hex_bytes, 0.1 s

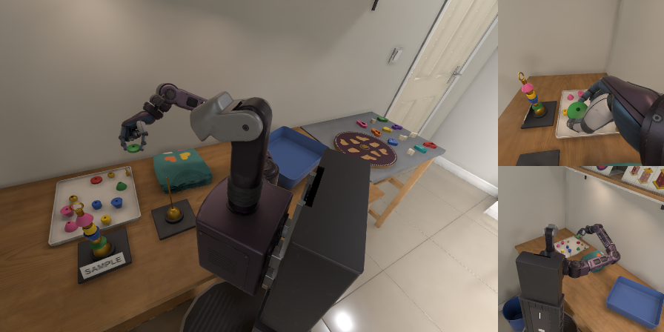R -318 423 564, 6 76 -65, -100 0 -9, 21, tips 14 15 105, 13 60 105, 5 38 53, -8 36 48, -18 35 43. Base. Camera 656, 6 63 77, 100 -10 0

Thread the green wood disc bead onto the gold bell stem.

8726FA89E89B803750EB3800800800800800800800800800800800800800800800800800800
